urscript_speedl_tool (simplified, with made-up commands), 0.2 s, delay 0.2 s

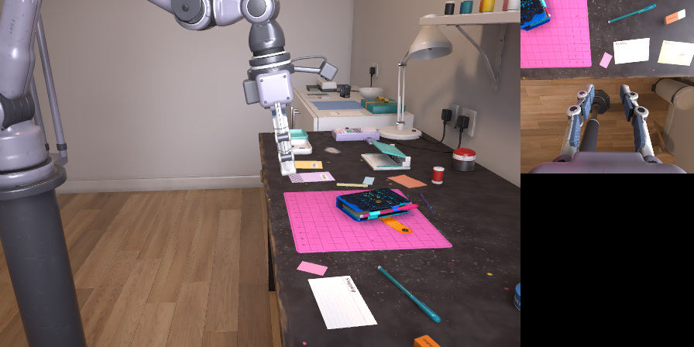R 39 202 643, 16 99 -1, -1 -1 -100, 46. Camera 416, -1 33 94, 100 2 0

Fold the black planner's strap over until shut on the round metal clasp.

speedl(in_tool([0.192, -0.106, 0.092, 0.02, 0.30, 0.05]), a=5)
rq_move(146)
